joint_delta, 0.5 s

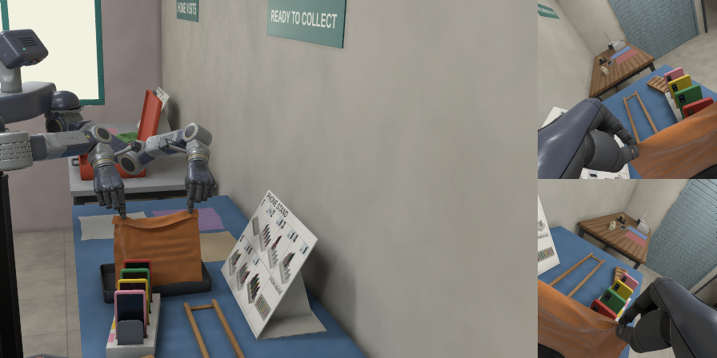R joints 38 104 -90 111 59 -110 128, 491 -221 258, 25 -8 -96, 50 -84 20, 0, tips 16 38 125, 17 51 126, 6 45 63, -10 43 56, -22 42 51. L joints -13 79 -20 32 56 -73 -33, 653 -124 260, -4 -26 -96, -49 84 -21, 0, tips 16 -38 125, 17 -51 126, 6 -45 63, -10 -43 56, -22 -42 51. Torso joints 572. Base. Camera 1176 -1644 820, -19 94 -28, 98 21 4

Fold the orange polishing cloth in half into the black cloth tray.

R470518439518528530573501t504537481i507465479m500500500r500500500l501499501 L522442491578490486522500t504463481i508535479m500501501r499500500l500500500 B500500500
